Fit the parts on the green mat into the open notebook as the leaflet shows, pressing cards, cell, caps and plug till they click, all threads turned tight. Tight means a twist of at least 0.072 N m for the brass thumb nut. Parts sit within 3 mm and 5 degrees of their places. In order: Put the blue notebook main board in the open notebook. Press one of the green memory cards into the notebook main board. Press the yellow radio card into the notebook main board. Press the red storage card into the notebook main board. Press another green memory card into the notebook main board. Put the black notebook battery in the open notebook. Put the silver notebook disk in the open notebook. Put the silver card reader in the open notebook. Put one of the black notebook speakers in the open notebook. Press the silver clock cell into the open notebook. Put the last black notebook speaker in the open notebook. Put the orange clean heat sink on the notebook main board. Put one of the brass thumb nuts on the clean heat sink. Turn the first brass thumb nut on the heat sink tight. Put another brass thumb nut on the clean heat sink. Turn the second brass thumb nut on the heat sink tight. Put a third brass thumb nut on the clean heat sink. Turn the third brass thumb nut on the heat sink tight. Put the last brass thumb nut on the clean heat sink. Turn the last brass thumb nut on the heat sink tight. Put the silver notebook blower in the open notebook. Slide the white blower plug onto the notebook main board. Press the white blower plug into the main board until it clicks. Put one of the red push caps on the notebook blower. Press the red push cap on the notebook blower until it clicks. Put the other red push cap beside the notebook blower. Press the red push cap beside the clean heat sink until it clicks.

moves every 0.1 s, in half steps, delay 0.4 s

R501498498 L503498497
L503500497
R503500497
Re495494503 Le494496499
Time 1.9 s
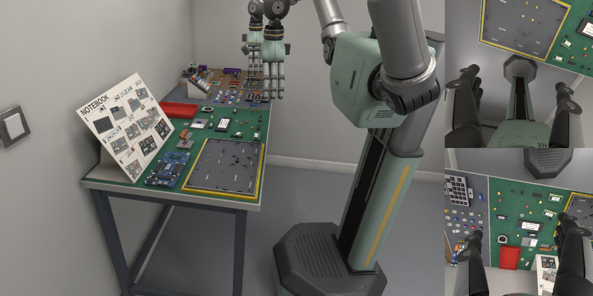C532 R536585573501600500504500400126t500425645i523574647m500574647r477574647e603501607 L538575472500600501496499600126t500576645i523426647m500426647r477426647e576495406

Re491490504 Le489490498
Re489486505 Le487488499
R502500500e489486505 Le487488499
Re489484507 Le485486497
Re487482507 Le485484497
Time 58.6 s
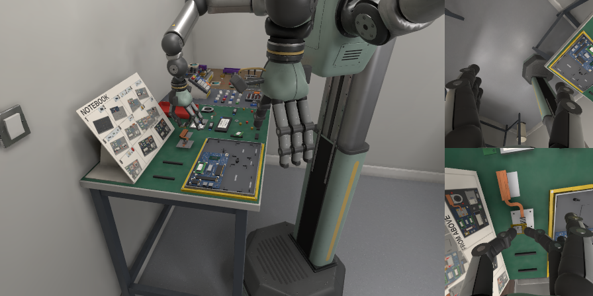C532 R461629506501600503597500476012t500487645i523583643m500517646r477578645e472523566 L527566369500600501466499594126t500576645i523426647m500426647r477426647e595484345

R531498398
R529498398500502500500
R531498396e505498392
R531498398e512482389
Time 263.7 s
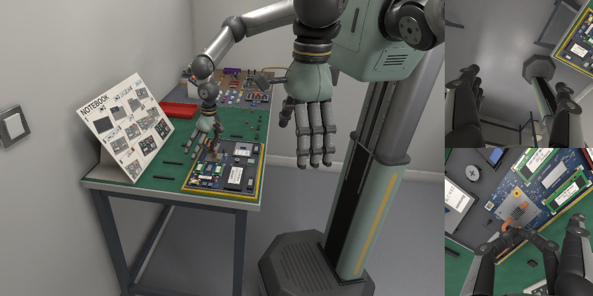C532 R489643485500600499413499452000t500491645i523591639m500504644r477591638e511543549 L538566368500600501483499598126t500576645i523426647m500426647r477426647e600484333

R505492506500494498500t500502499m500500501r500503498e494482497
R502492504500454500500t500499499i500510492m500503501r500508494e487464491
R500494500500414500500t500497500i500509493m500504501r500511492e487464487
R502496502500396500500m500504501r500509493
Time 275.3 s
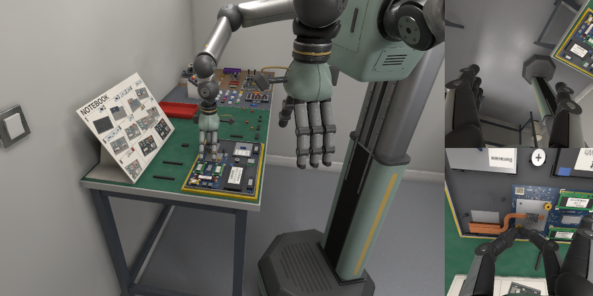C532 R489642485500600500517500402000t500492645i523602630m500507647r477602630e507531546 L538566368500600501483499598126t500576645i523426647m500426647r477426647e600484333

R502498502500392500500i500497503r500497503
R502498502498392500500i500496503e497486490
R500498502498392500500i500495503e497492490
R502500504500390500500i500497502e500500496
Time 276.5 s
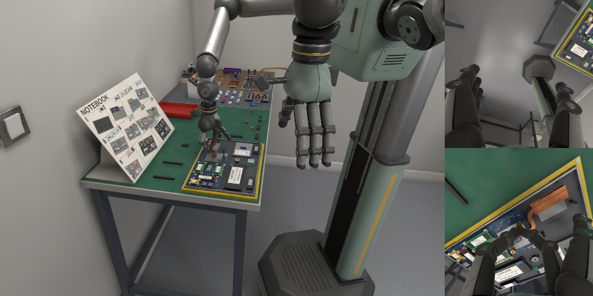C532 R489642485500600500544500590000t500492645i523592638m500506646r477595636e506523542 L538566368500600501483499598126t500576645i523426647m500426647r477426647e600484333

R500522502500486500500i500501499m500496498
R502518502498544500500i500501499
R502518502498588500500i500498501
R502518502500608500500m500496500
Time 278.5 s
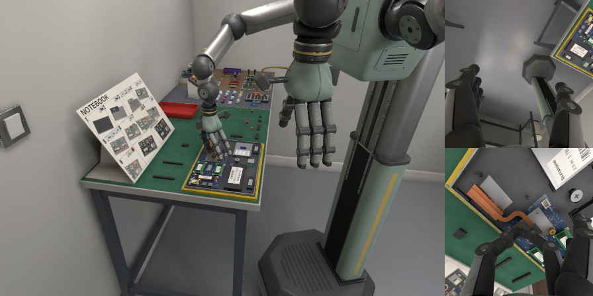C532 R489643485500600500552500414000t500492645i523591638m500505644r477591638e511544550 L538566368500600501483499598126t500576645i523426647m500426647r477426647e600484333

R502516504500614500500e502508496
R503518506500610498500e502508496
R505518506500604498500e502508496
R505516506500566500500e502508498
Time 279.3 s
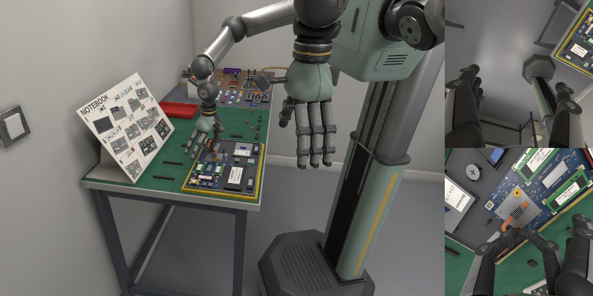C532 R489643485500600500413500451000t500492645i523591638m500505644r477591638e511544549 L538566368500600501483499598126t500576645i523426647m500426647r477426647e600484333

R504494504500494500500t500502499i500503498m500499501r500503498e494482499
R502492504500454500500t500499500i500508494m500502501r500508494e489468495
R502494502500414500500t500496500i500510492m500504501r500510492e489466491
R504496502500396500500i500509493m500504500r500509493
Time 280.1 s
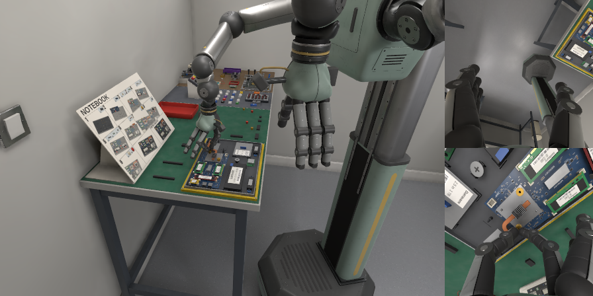C532 R489642485500600500438500421001t500490645i523598632m500508647r477599633e509538549 L537566368500600501483499598126t500576645i523426647m500426647r477426647e600484333

R502500502500392500500t500503499r500495504
R502498502500390500500r500496503e492470485
R502498500498390500500i500496503r500494504
R500498500498388500500i500496503r500494504
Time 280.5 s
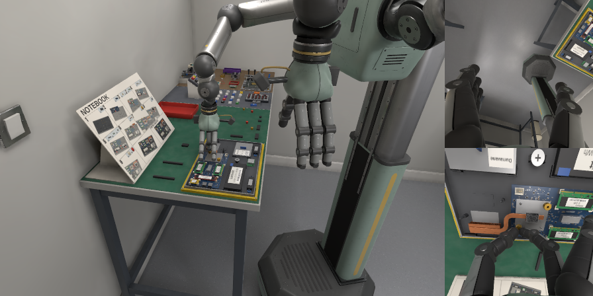C532 R489642485500600500517500402000t500491644i523601630m500507646r477602630e508532547 L538566368500600501483499598126t500576645i523426647m500426647r477426647e600484333

R500500502500392500500i500496503r500495504e494468477
R502500502500392502500i500497502r500497502e494482480
R502498502500392502500
R502498504500390500500i500498501e500502498
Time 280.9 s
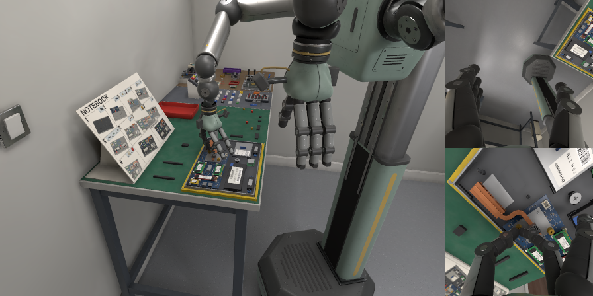C532 R489642485501600499585499448000t500492644i523596635m500506646r477595635e506526544 L538566368500600501483499598126t500576645i523426647m500426647r477426647e600484333

R500496502500390500500e500506498
R502502504500390500500e500506496
R502500502500392500500e500504496
R502498502500390500500
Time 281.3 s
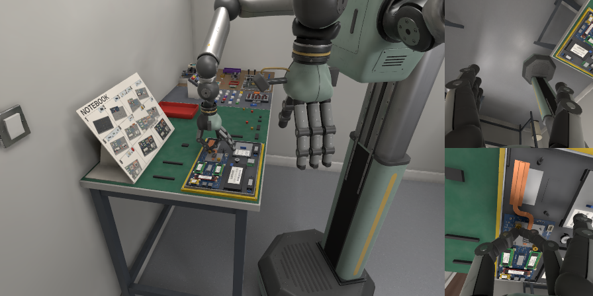C532 R489642485500600500596500527000t500492644i523592638m500506646r477591638e505522541 L538566368500600501483499598126t500576645i523426647m500426647r477426647e600484333

R502498502500390500500e500502496
R502498502498390500500e503508508
R502502504498398500500e500506500
R500514504500438500500
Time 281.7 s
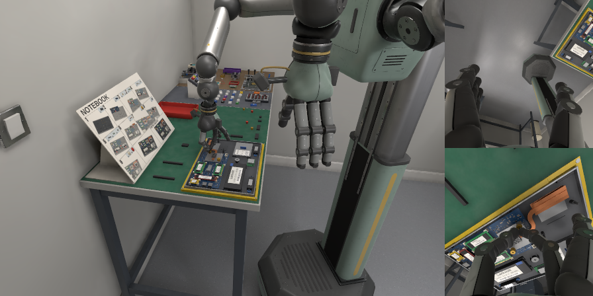C532 R489642485501600500544500590000t500492644i523591638m500506646r477591638e505522541 L538566368500600501483499598126t500576645i523426647m500426647r477426647e600484333

R502522502500484500500
R504518500500542500500
R504516500500588500500
R504516502498608500500
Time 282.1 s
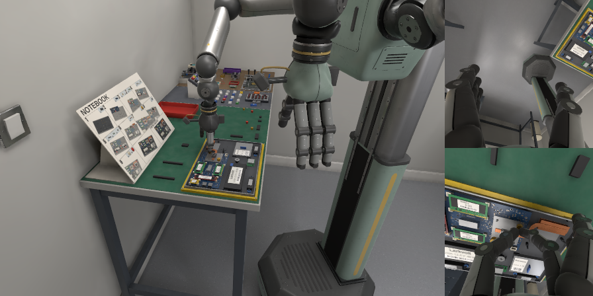C532 R489642485501600500470500595000t500492644i523591638m500506646r477591638e505523541 L538566368500600501483499598126t500576645i523426647m500426647r477426647e600484333

R504516502498612498500
R504516500500612498500
R504516500500612500500
R502516500500612500500
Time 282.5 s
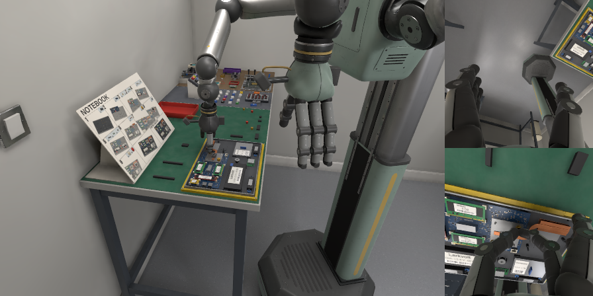C532 R489643486500600500509500600000t500492644i523591638m500506644r477591638e506528544 L538566368500600501483499598126t500576645i523426647m500426647r477426647e600484333

R502516502498612500500
R502516502498614500500e506528503
R502516500500614500500e506522501
R502516500500612500500e508530501
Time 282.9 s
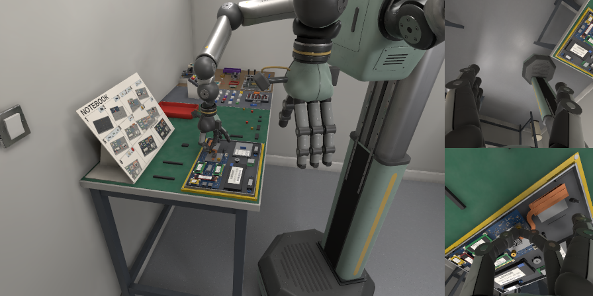C532 R489643486500600500580500560000t500492644i523591638m500506644r477591638e508535546 L538566368500600501483499598126t500576645i523426647m500426647r477426647e600484333

R502516502500612500500e510534503
R502516502500612500500e513534507
R502516502500612500500e513532505
R502516504500614500500e512532503
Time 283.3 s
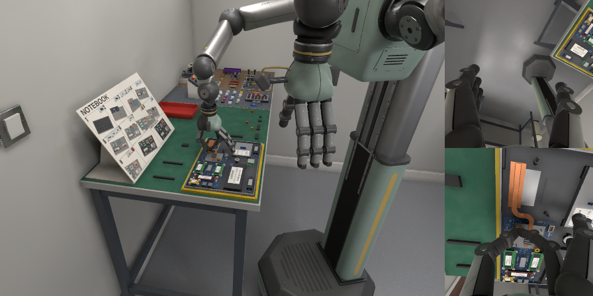C532 R489643486500600500598500481000t500492644i523591638m500506644r477591638e510539548 L538566368500600501483499598126t500576645i523426647m500426647r477426647e600484333

R500516504500612500500e506516499
R502516504500614500500e504510500
R502516504500612500500e500504496
R503516506500614500500e502508498
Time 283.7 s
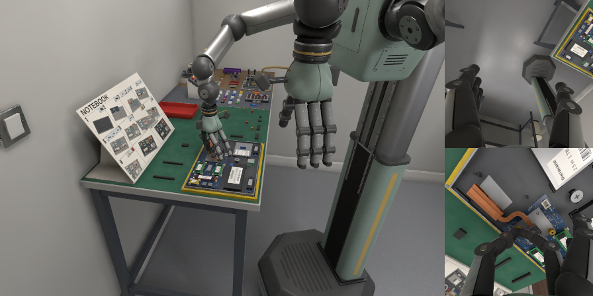C532 R489643485500600500552500414000t500491644i523591638m500505644r477591638e512545549 L538566368500600501483499598126t500576645i523426647m500426647r477426647e600484333

R503516506500612500500e502506498
R503516506500612498500e504510498
R503516506500604500500e500504496
R505516506500566500500e498498496
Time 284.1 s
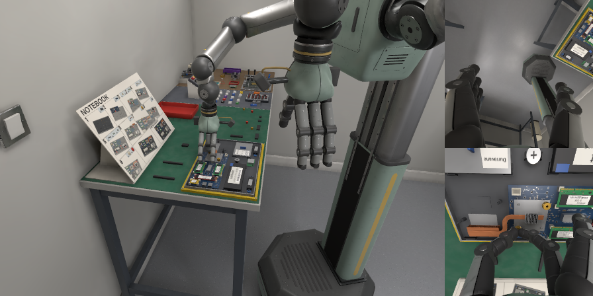C532 R489643485500600500471500404000t500491644i523591638m500505644r477591638e512545549 L538566368500600501483499598126t500576645i523426647m500426647r477426647e600484333

R505516506500524500500t500500501i500512491m500504503r500512491
Rt500503501m500501503
hold
R505514506t500497500m500506503
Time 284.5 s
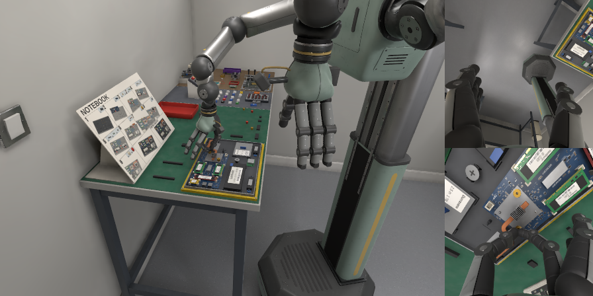C532 R489643485500600500413500451000t500491644i523591638m500504644r477591638e511544549 L538566368500600501483499598126t500576645i523426647m500426647r477426647e600484333

R505504506t500496499
R503494506500494498500t500496499e494482497
R500492504500456500500m500506502e487464491
R502494500500414500500t500499500
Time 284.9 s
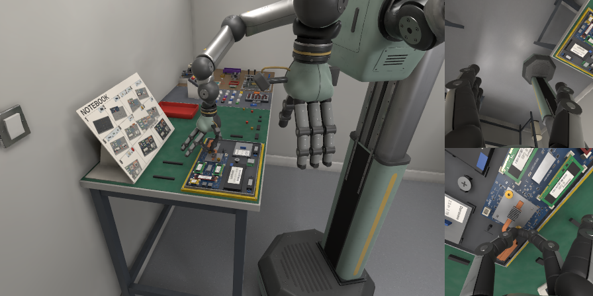C532 R489643485499600500411499455000t500491646i523602630m500505644r477602630e511543549 L538566368500600501483499598126t500576645i523426647m500426647r477426647e600484333

R504496502500396500500m500501500
R504496502498392500500t500501500m500498500
R502498502498390500500t500504500m500495500e491472489
R500500502500390500500
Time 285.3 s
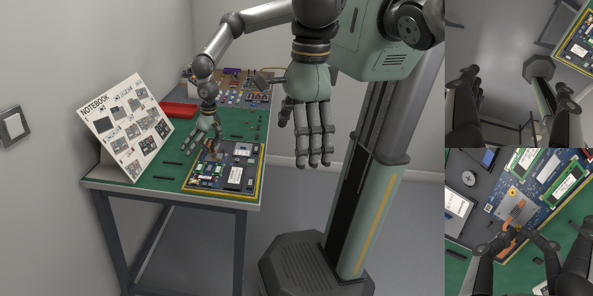C532 R489642485500600500424500435005t500487645i523603629m500510646r477603629e509538548 L537566368500600501483499598126t500576645i523426647m500426647r477426647e600484333

R500498502500390500500t500504500m500495500
R500498502500390500500t500505500
R502498502500390500500t500502499i500499501m500496498r500499501e492470481
R502498502500390502500t500503499i500497503m500494498r500495504
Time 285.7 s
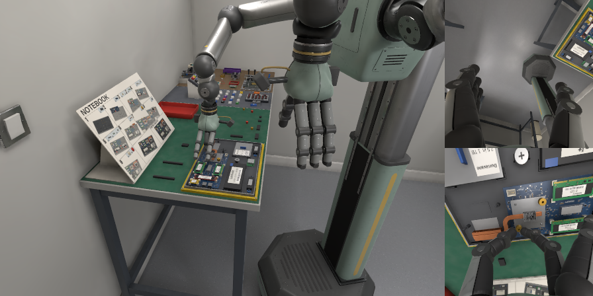C532 R489642486500600499496499400002t500489645i523603629m500508647r477603629e508532547 L538566368500600501483499598126t500576645i523426647m500426647r477426647e600484333

R502498500498390500500t500503498i500496504m500493497r500494505
R500500502500390500500i500495504m500494498r500494505
R500500502500390500500i500496503r500494505e496488484
R502498502500390500500r500494504e500500496
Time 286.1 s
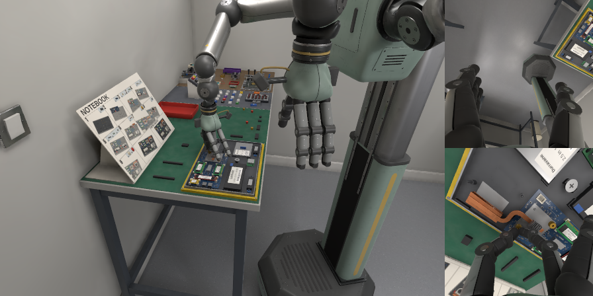C532 R489642486501600500572500430000t500491645i523602629m500506647r477602629e506526544 L538566368500600501483499598126t500576645i523426647m500426647r477426647e600484333

R502500504500390500500i500501499r500496503
R502500504500390500500e500500496
R502498502498390500500r500499501e500504500
R502498502498390500500r500498501e500504500
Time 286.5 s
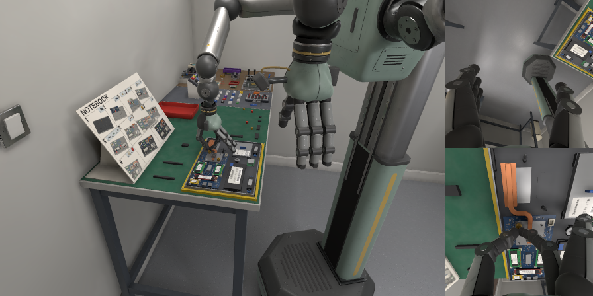C532 R489642485501600500600499506000t500491645i523594636m500505647r477595635e506523542 L538566368500600501483499598126t500576645i523426647m500426647r477426647e600484333

R502498504500390502500t500503499m500495498r500499501e500506500
R502502502500398502500i500503498r500499500
R502516502500436500500
R500526502500484500500
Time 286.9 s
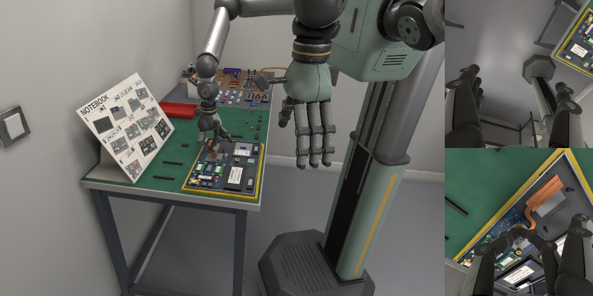C532 R489642485501600500562500578000t500491645i523593637m500505647r477592638e506523541 L538566368500600501483499598126t500576645i523426647m500426647r477426647e600484333

R502524500500542500500t500503499m500496499
R502522500498588500500
R502522500498610498500
R502522502498614498500
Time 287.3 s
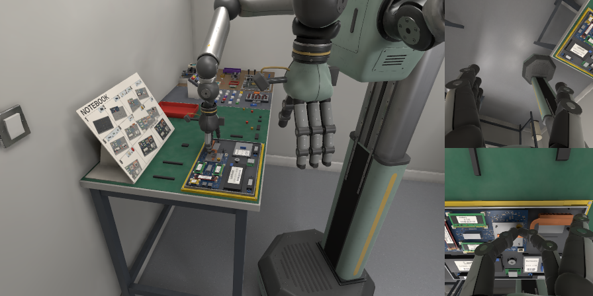C532 R489643486500600500508500600000t500491645i523595636m500505645r477590638e505523540 L538565368500600501483499598126t500576645i523426647m500426647r477426647e600484333

R504522502500612498500t500504499
R504518502500606500500m500496501
R504506502500566500500t500502499i500502498m500499501r500503498
R504496502500524498500t500502500i500507494m500504503r500512491
